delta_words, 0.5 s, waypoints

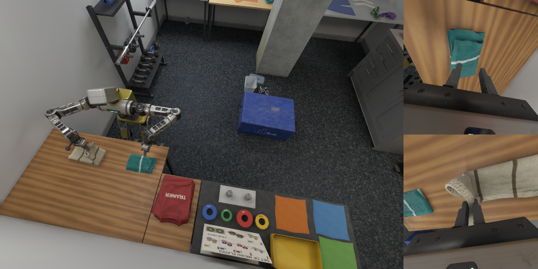R -926 1356 600, 13 98 -13, -97 15 20, 11. L -430 1360 571, -25 91 -33, -25 -40 -88, 40. Base. Camera 2361, 2 87 49, 100 -2 0

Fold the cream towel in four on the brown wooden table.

R left 60 down 12 away 12 tipnear 1 cw 2 tipright 6 close 5 B500500500
